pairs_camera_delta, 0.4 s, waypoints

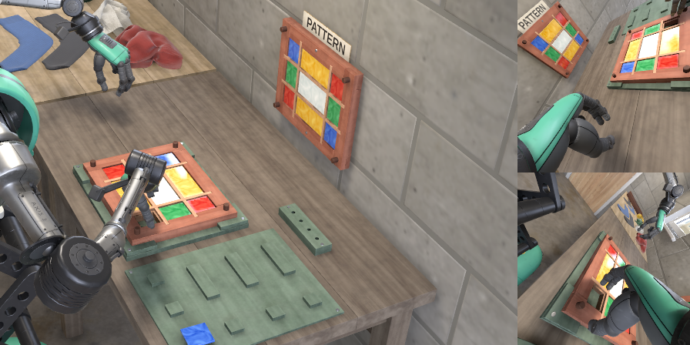R -244 81 1777, 14 73 67, -45 -55 70, 65, tips 15 7 125, 24 87 125, 6 86 126, -10 40 66, -22 39 59. L -366 -212 2107, -7 82 57, -95 -22 20, 26, tips 15 -26 125, 24 -67 126, 7 -67 125, -10 -40 66, -22 -39 59. Base. Camera 1159, 7 -82 -57

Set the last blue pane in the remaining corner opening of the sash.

R: position x=+56 y=+81 z=-109 rotation rx=-3.3 ry=-2.6 rz=+5.2 thumb thumb_x=+0 thumb_y=+0 thumb_z=+0 index index_x=+0 index_y=+0 index_z=+0 middle middle_x=+0 middle_y=+1 middle_z=+0 ring ring_x=+0 ring_y=+0 ring_z=+0 little little_x=+0 little_y=+0 little_z=+0 | L: position x=+0 y=+0 z=+0 grip=+1 thumb thumb_x=-1 thumb_y=+0 thumb_z=+0 index index_x=+0 index_y=+0 index_z=+0 middle middle_x=+0 middle_y=+0 middle_z=+0 ring ring_x=+0 ring_y=-1 ring_z=+0 little little_x=+0 little_y=+0 little_z=+0
